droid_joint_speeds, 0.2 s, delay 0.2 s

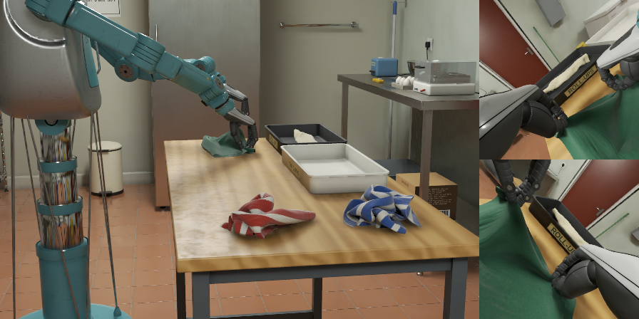R joints 63 11 -93 51 37 -40 59, 596 -84 14, 1 0 -100, 99 13 1, 0, tips 15 46 121, 21 58 125, 4 56 124. L joints 41 6 -36 65 18 -55 25, 600 77 72, 3 -14 -99, -99 15 -5, 0, tips 16 -45 123, 21 -55 126, 4 -51 123. Torso joints 459. Base. Camera 305 -2220 437, 13 97 -21, 99 -13 -1

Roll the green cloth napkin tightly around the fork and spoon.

[0.05, 0.18, 0.03, 0.37, -0.03, -0.13, 0.09, 1.00, -0.001, 0.006, -0.002, 0.000, 0.000, 0.000, 0.000, 0.000, 0.000, -0.07, 0.11, -0.08, 0.29, -0.03, -0.13, 0.17, 1.00, 0.000, 0.000, 0.000, 0.000, 0.000, 0.000, 0.000, 0.000, 0.000, 0.000, 0.000, 0.000, 0.00]
